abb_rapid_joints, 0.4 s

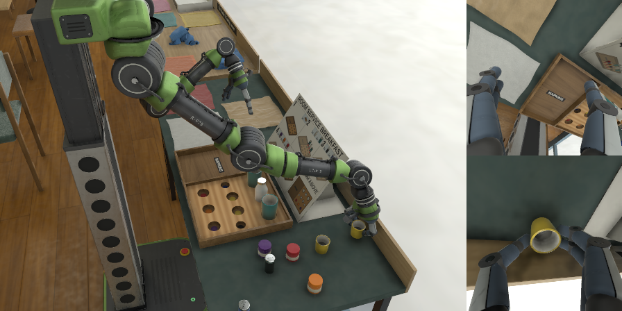R joints 12 41 39 -25 -58 -110, 715 -368 52, 9 22 -97, -35 92 17, 38, tips 0 -28 145, 12 27 146, -12 27 146. L joints 16 -1 123 40 -106 121, 447 252 192, 0 0 -100, 50 -87 0, 126, tips 0 75 145, 12 -74 147, -12 -74 147. Torso joints 701. Base. Camera 101 -1199 1135, 17 76 -63, 97 -22 -1
T_ROB_R: MoveAbsJ [12.4,40.6,38.9,-24.5,-58.0,-110.3], vmax, fine, tool0;
T_ROB_R: g_MoveTo 37.8;
T_ROB_R: Set_thumb [0.0,-27.8,145.0];
T_ROB_R: Set_index [11.5,27.2,146.5];
T_ROB_R: Set_middle [-11.5,27.0,146.2];
T_ROB_L: MoveAbsJ [15.7,-1.0,123.0,40.4,-105.8,121.3], vmax, fine, tool0;
T_ROB_L: g_MoveTo 126.1;
T_ROB_L: Set_thumb [0.0,75.2,145.4];
T_ROB_L: Set_index [11.5,-74.1,146.5];
T_ROB_L: Set_middle [-11.5,-74.1,146.5];
Set_torso [700.8];
Set_base [0.0,0.0,0.0];

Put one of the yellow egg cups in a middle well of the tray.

T_ROB_R: MoveAbsJ [13.1,32.7,62.9,-21.2,-72.4,-118.3], vmax, fine, tool0;
T_ROB_R: g_MoveTo 23.1;
T_ROB_R: Set_thumb [0.0,-19.6,142.4];
T_ROB_R: Set_index [11.5,20.4,144.5];
T_ROB_R: Set_middle [-11.5,20.2,144.6];
Set_base [-0.2,0.0,0.0];
